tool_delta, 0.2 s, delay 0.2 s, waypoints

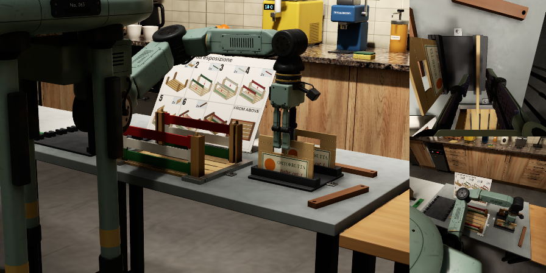R 210 416 1686, 0 100 0, -60 0 -80, 33. Base. Camera 522, 0 24 97, 100 -1 0

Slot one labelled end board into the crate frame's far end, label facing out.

R500500499500500500467 B500500500
